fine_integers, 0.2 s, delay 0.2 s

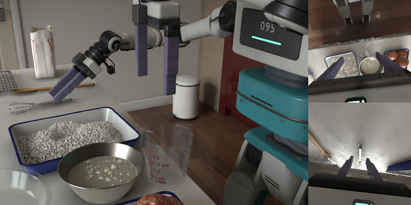R 591 -458 934, 79 6 -62, -7 100 0, 51. L 441 -12 1103, 0 0 -100, 0 100 0, 128. Camera 740 623 1332, -39 -84 -38, -91 42 0
59119,-45793,93390,-847,22338,375,5060,44061,-1188,110283,-32,31413,-3,12800

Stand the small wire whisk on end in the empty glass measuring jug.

59423,-45780,91758,-803,22324,351,1060,44046,-1168,110284,-34,31418,-5,12800
